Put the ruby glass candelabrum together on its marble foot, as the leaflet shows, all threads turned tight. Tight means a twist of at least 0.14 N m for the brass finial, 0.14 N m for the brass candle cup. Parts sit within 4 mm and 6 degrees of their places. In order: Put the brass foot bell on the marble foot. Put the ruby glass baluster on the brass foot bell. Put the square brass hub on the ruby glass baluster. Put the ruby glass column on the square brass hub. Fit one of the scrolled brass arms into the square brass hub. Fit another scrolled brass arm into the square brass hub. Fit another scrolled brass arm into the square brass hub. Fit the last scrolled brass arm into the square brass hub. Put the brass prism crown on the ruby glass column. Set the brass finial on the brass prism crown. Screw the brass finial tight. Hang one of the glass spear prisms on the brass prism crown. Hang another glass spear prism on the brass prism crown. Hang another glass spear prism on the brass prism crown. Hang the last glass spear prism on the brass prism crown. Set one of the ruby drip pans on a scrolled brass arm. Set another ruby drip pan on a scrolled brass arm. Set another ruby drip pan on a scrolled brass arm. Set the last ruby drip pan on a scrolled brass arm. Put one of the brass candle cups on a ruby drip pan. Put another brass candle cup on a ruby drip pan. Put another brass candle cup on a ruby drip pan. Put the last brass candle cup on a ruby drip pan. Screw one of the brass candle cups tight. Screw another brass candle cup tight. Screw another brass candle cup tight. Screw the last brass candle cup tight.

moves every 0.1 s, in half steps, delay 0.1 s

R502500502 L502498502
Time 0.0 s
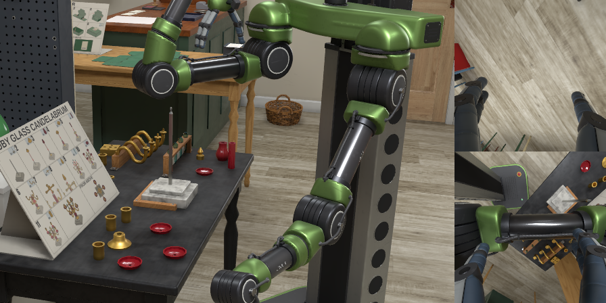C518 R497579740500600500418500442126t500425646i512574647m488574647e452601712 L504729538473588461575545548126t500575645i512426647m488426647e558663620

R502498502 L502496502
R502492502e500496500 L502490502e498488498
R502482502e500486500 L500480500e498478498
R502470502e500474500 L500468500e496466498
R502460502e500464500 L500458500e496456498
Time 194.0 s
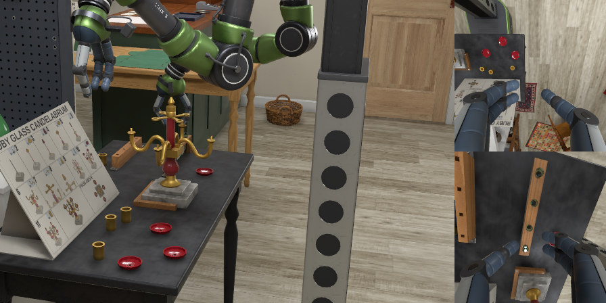C518 R462649770509600501599491505036t500473645i512526646m488527647e551574736 L435576574499600503470503405034t500526646i512475646m488475647e499573623

hold
hold
hold
R502502500 L502502502
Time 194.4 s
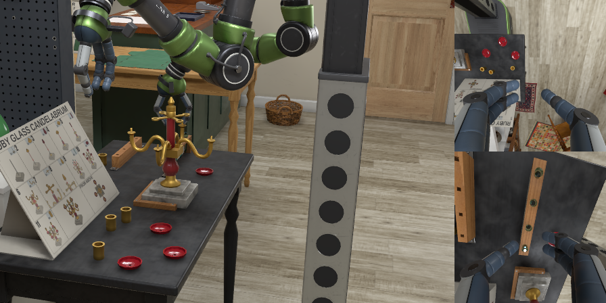C518 R462649770509600501599491505036t500473645i512526646m488527647e551574736 L435576574499600503470503405034t500526646i512475646m488475647e499573623

R502512500e500514500 L504512501e500514500
R504530499e500530500 L504528501e500530500
R502546502e498546500 L504546499e500546500
R502554502e498552500 L502554500e500552500
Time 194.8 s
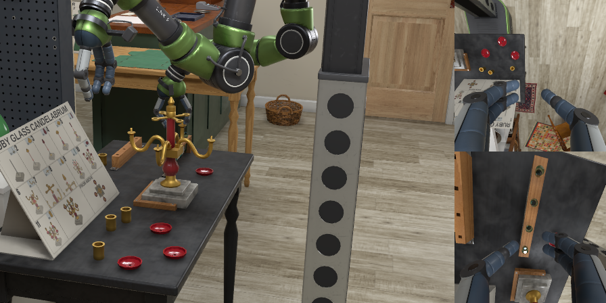C518 R462653770509600501599491505036t500473645i512526646m488527647e551578736 L435580574499600503470503405034t500526646i512475646m488475647e499577624

R500552502e500554500 L502552500e498554498
R502538500e500544500 L502536502e498542498
L502518502
hold
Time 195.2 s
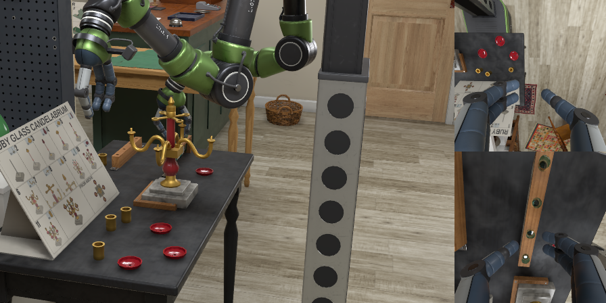C518 R462660770509600501599491505036t500473645i512526646m488527647e552585736 L435587574499600503470503405034t500526646i512475646m488475647e499584623

hold
R502500502
hold
hold
R499518504t500504500i500495500m500494500
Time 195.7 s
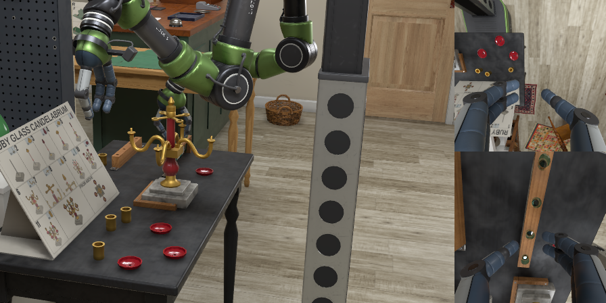C518 R462660770509600501599491505036t500473645i512526646m488527647e552585736 L435587574499600503470503405034t500526646i512475646m488475647e499584623

R500534508500502500500
R500546508t500504500
R501542506t500503499m500497499
R502530502t500509497i500493498m500493497
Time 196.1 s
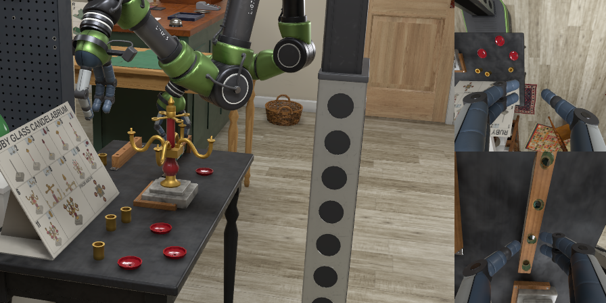C518 R462665772509600501600491504027t500477645i512522646m488521647e549586736 L435587574499600503470503405034t500526646i512475646m488475647e499584623

Rt500502500i500498500m500498500
R502504500t500506499i500495499m500495499
Rt500496502i500502501m500503501
Rm500503501
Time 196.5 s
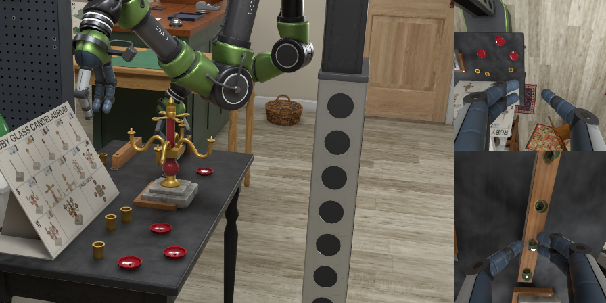C518 R462668772509600501600491504018t500482644i512518646m488517646e549586737 L435587574499600503470503405034t500526646i512475646m488475647e499584623

Ri500503501
Rt500503501i500496501m500496501
Rm500495500
Rt500505500i500495500m500495500
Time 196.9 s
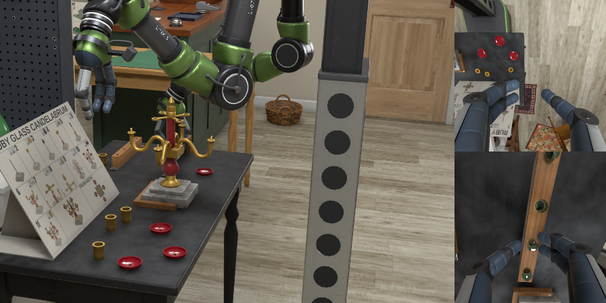C518 R462668772509600501600491504021t500480646i512519647m488518647e549586737 L435587574499600503470503405034t500526646i512475646m488475647e499584623

Rt500506500i500493500m500494500
Rt500506500i500493499m500495500
Rt500505500m500494500
Rt500501499i500494499m500499499
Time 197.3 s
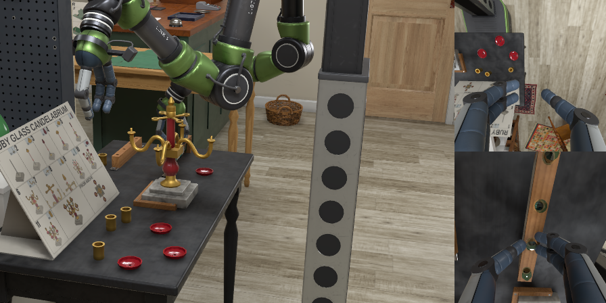C518 R462668772509600501600491504010t500486646i512513647m488514647e549586737 L435587574499600503470503405034t500526646i512475646m488475647e499584623

Rt500500499i500494500m500499499
Rt500504498i500498499m500496498
Rt500508497i500497498m500493498
R502494502t500509497i500497498
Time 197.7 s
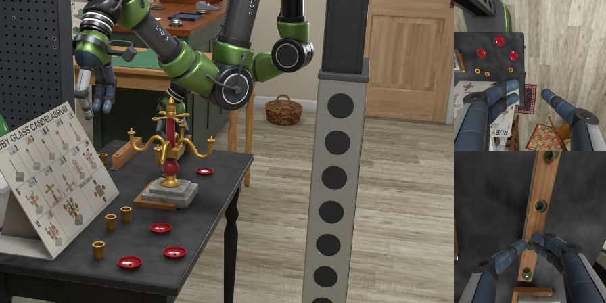C518 R462668772509600501599491504009t500486645i512510647m488514647e549586737 L435587574499600503470503405034t500526646i512475646m488475647e499584623

R502476502i500496498
R502460502t500507498m500493498
R502450500
R502448500
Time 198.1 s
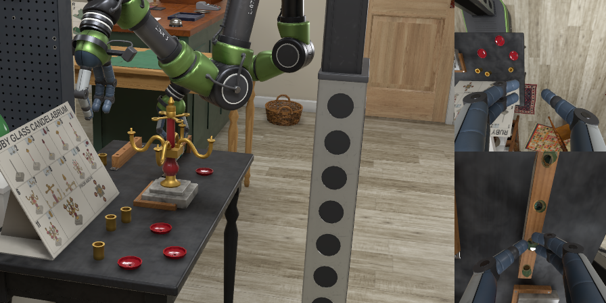C518 R462664772509600501600491504007t500488645i512511646m488514647e550586736 L435587574499600503470503405034t500526646i512475646m488475647e499584623

R502446500
R500446500
R500448500
R500442492500494500500
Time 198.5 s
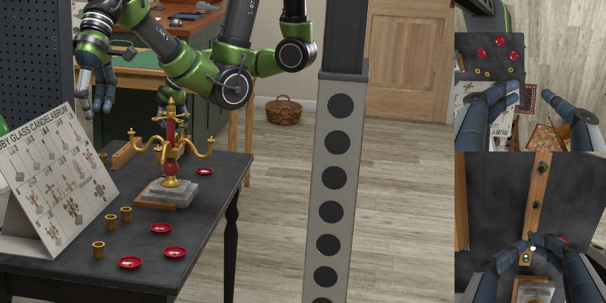C518 R462655772509600501600491504007t500488645i512511646m488514647e552585735 L435587574499600503470503405034t500526646i512475646m488475647e499584623

R499434478500486500500
R498420455502474500500
R497408433502466500500
R495400415500460500500
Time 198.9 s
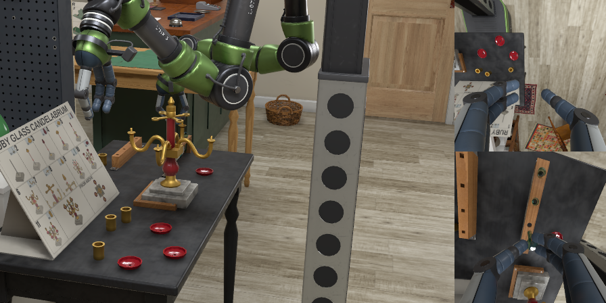C518 R461644767509600502599491513007t500488645i512511646m488514647e554585735 L435587574499600503470503405034t500526646i512475646m488475647e499584623

R493400403498458500500
R491402397498458500500
R493406393498458500500
R492408391496458499500
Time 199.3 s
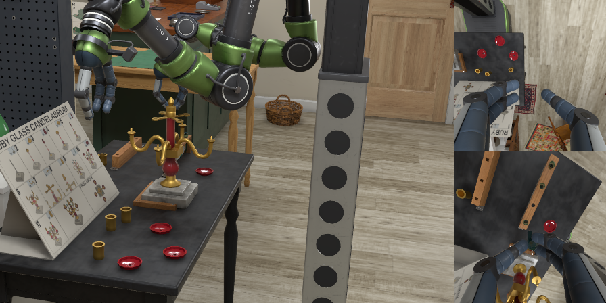C518 R460628751507600505593491535007t500488645i512511646m488514647e555585738 L435587574499600503470503405034t500526646i512475646m488475647e499584623

R494410389496458499500
R491412387496456499500
R493414385496456501500
R490422383496452501500
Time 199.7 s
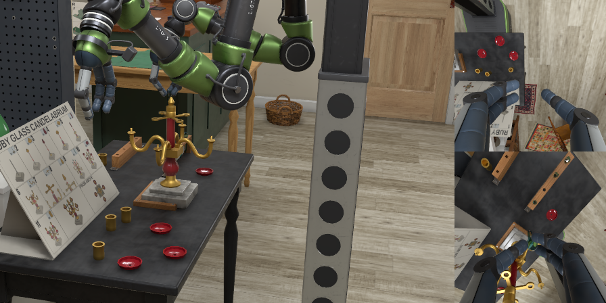C518 R458613733506600506582492557007t500488645i512511646m488514647e549586742 L435587574499600503470503405034t500526646i512475646m488475647e499584623

R492432383498448498500
R494458401500452498500
R496492429502464498500
R499514459500478498500
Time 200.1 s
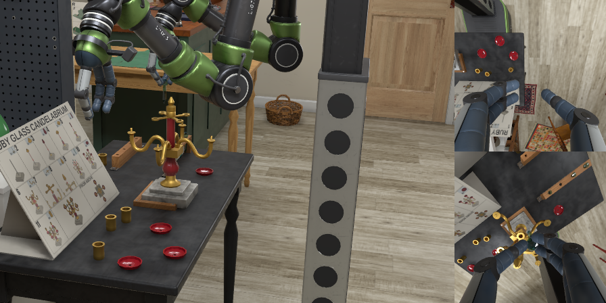C518 R457603715505600507563491577007t500488645i512511646m488514647e539586741 L435587574499600503470503405034t500526646i512475646m488475647e499584623

R500516484
R501508496498496500500
hold
hold
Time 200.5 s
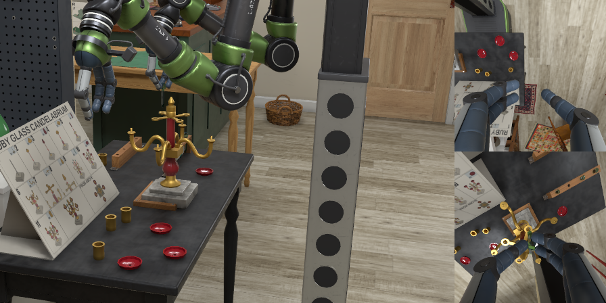C518 R456605712505600507558491581007t500488645i512511646m488514647e539586741 L435587574499600503470503405034t500526646i512475646m488475647e499584623

hold
R502506500
R502510500
R502512502
R502508502498500502500
